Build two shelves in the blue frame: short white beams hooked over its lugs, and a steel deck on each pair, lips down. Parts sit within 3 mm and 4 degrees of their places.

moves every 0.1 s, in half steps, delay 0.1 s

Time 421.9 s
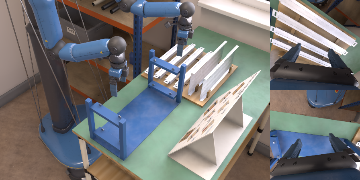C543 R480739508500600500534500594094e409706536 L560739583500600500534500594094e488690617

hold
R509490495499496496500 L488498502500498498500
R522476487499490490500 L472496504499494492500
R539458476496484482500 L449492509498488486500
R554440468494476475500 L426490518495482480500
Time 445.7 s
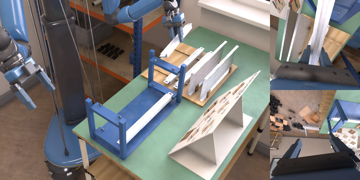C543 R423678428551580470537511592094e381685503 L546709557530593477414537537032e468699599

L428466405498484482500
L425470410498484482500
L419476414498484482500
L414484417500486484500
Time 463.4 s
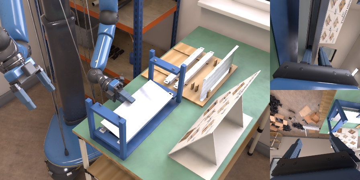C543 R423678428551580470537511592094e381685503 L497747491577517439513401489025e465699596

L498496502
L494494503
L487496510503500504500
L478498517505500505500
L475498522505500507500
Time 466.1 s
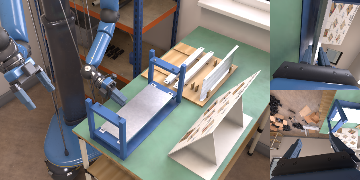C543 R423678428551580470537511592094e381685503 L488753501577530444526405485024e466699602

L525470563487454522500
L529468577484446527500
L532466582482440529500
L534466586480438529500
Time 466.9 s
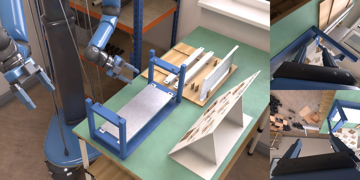C543 R423678428551580470537511592094e381685503 L501740535581558501552427545052e468698613

L544480585476440530500
L546486582474440528500
L549488580471442526500
L553490573471444524500
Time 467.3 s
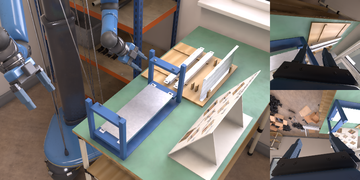C543 R423678428551580470537511592094e381685503 L511736553560577521538450578052e462696621

L554494567473446524500
L558498556473448522500
L565500545473448522500
L571504534475446524500
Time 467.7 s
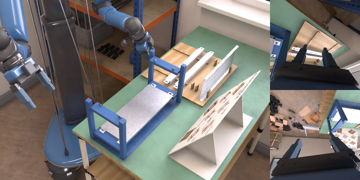C543 R423678428552580470537511592094e381685503 L521735566538590522513471595052e454696618

L580508525475442524500
L588510520473440524500
L589512518473442524500
L589514514473442524500
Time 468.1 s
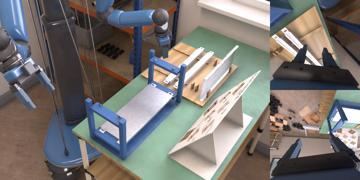C543 R423678428551580470537511592094e381685503 L540737573509599511468492594052e469699599

L588514512473442524500
L581516513475446524500
L572522510479450521500
L553530507484462514500
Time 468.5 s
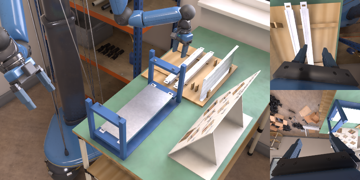C543 R423678428551580470537511592094e381685503 L557740576491599492435500576052e486696596

L533532504489478508500
L516524502494490503500
hold
hold
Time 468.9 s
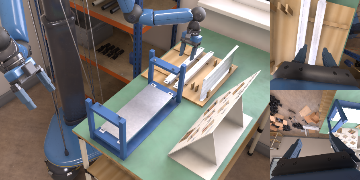C543 R424678428551580470537511592094e381685503 L566747577485597481421500561052e496694597

L498500498
L500502500500500500500
L500514500
L500532500
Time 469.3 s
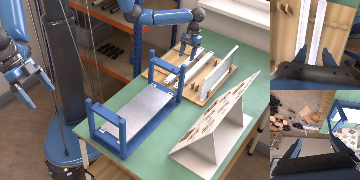C543 R423678428551580470537511592094e381685503 L566747577485597481421500561052e495694597

L500542500
L500542500
L500538502
L500534502
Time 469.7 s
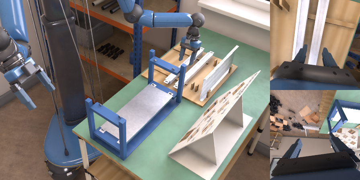C543 R423678428551580470537511592094e381685503 L566757576485597481421500561052e496694597

L500524500
hold
L500500500
hold
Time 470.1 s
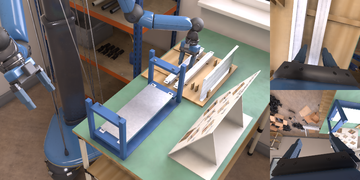C543 R423678428551580470537511592094e381685503 L566761576485597481421500561052e496694597

L500500500500500500460
L500500500500500500460
L500498500500500500460
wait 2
L498500502500500500463
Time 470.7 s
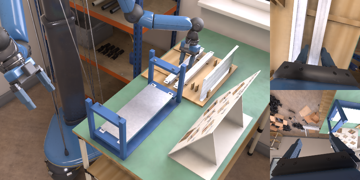C543 R423678428551580470537511592094e381685503 L566761576485597481421500561032e496694597

hold
L500488500
L500470500
L504448499500500498500
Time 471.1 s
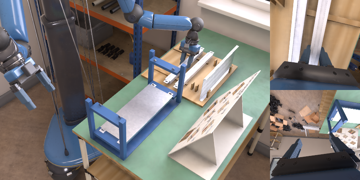C543 R423678428551580470537511592094e381685503 L566759576485597481421500561032e496694597

L504432497497498494500
L505430495495498493500
L507440495495498493500
L508460497
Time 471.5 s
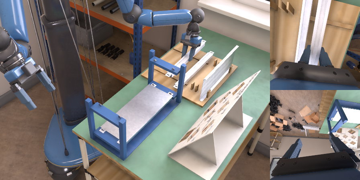C543 R423678428551580470537511592094e381685503 L567745576490597479420505560032e494694597

hold
L502496500
hold
hold
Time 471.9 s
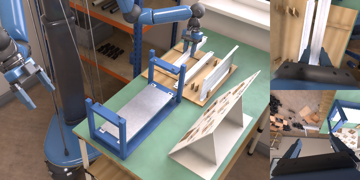C543 R423678428551580470537511592094e381685503 L568742575491597478420506560032e494694597

L502484498497498496500
L505460493495498493500
L510432486490498489500
L515408480486496484500
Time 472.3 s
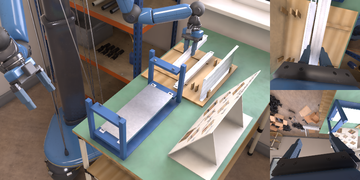C543 R423678428551580470537511592094e381685503 L569736574495597475420511559032e494694598

L511398466483496480500
L501400451481496480500
L484414431486498484500
L468428414490502485500
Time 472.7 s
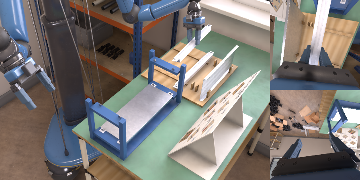C543 R424678428551580470537511592094e381685503 L570715565510593463421529554032e493695596

L454444401496502488500
L447460396501502492500
L443476397503502495500
L441484397506500497500
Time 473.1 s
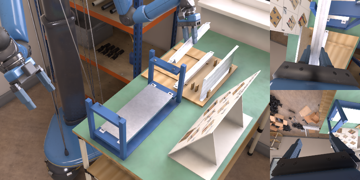C543 R423678428551580470537511592094e381685503 L562704546516591462424536554032e490695592

L437490398506500499500
L433496398504500501500
L430500401505500505500
L426502401505500507500
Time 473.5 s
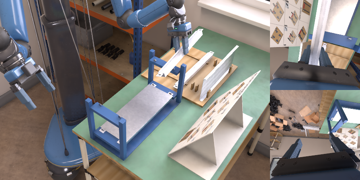C543 R423678428551580470537511592094e381685503 L546703520517593467424533555032e487694581

L424504404503500508500
L424506404503500510500
L422508406504502514500
L421508408504502516500
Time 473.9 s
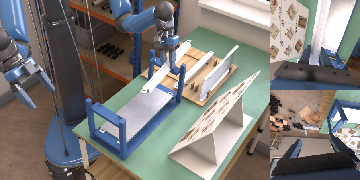C543 R423678428551580470537511592094e381685503 L531704501512595470422527556032e486692573

L428516417507504521500
L438526430510506529500
L457530451510506527500
L479530477507506519500
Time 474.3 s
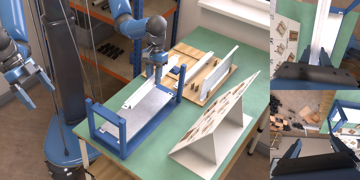C543 R423678428551580470537511592094e381685503 L515708482495597476420511560032e486687560

L493522495504504512500
L500512502
L500502502500500502500
hold
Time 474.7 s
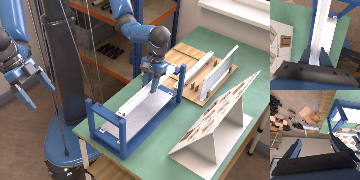C543 R424678428551580470537511592094e381685503 L512714479485597480422501562032e487685557

hold
L500498500
hold
L500500502
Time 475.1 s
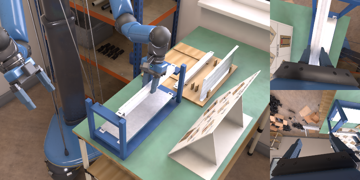C543 R423678428551580470537511592094e381685503 L512714479485597480421500562032e488685557

L500506502
L500510500
L500514500
L498518500
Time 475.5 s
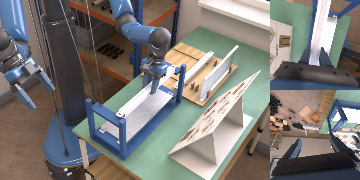C543 R423678428551580470537511592094e381685503 L512716479485597480421500562032e487685558

L498518502
L498512502
L500504502
hold
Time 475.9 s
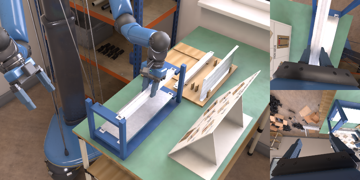C543 R423678428551580470537511592094e381685503 L512720479485597481421500562032e487686559

hold
L500500500500500500520
hold
hold
hold
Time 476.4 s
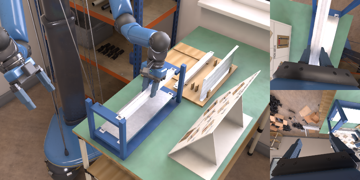C543 R423678428551580470537511592094e381685503 L512720479485597481422500562035e487686559

hold
L498488500
L498468502
L510454511496500499500
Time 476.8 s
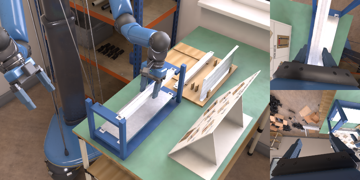C543 R423678428551580470537511592094e381685503 L512718479485597481422500562052e487685558

L527452522491498495500
L548458544487496494500
L568468565483496492500
L579476578481496493500
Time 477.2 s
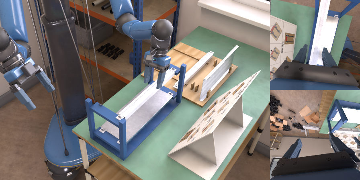C543 R423678428552580470537511592094e381685503 L518709484488596474421507561052e489687562

L582480583485496492500
L583486585487496492500
L581490586489496491500
L579500588491498495500
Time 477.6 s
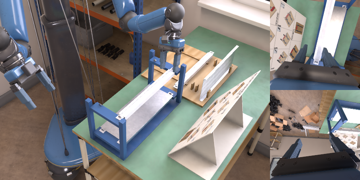C543 R423678428551580470537511592094e381685503 L538704505496592461420520556052e492692577

L575512590494500499500
L569528591498500502500
L565542590503502506500
L559554589503502508500
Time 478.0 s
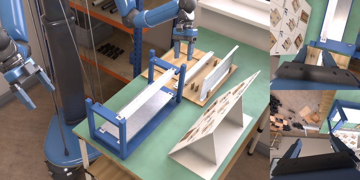C543 R423678428552580470537511592094e381685503 L552707522497590457420523555052e494693584

L553560590503502510500
L551564590506504511500
L549564588508506513500
L546568586508506513500
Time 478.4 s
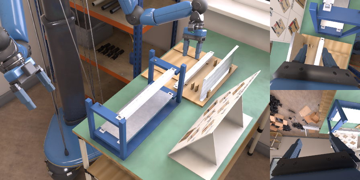C543 R423678428551580470537511592094e381685503 L565720543488591459420515557052e499692590

L544570583506504513500
L538572573506504513500
L531570560504504512500
L522560543503502506500
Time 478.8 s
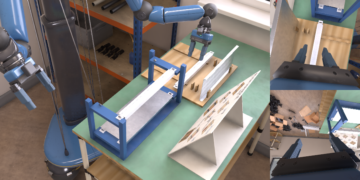C543 R423678428551580470537511592094e381685503 L575738562475590464421503561052e512686595

L512544525502500502500
L503526510502500502500
L500510502
hold
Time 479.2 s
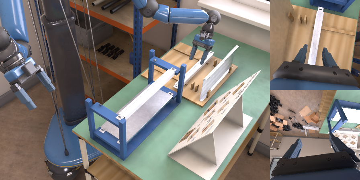C543 R423678428551580470537511592094e381685503 L578747567472590465421500562052e515684596

hold
L500502500
L502520500
L502538500
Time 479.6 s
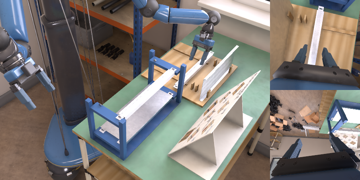C543 R423678428551580470537511592094e381685503 L577747567473590465421500562052e515684596

L500542500
L500540500
L500538500
L500532500
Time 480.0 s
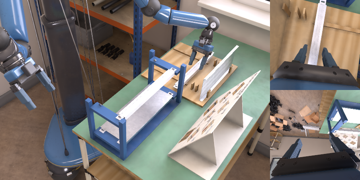C543 R423678428551580470537511592094e381685503 L578757567472590465422500562052e518682595

L500518500
hold
hold
L498500502500500500460
L498500502500500500460
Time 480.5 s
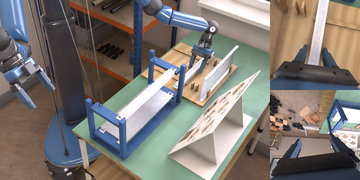C543 R423678428551580470537511592094e381685503 L578760567473590465422500562052e519682595

L500500500500500500460
L500498500500500500460
L500498500500500500468
hold
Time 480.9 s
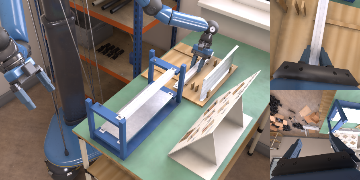C543 R423678428551580470537511592094e381685503 L578761567473590465422500562032e518682595

L500496500
L500480500
L500460500500500498500
L500440502499500494500
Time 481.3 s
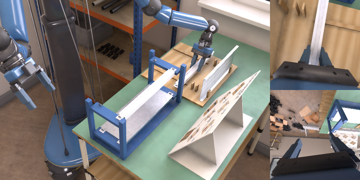C543 R424678428551580470537511592094e381685503 L578756567473590466421500562032e516683595

L498426502499498492500
L496430503497498490500
L497446505497498490500
L498470502497498494500
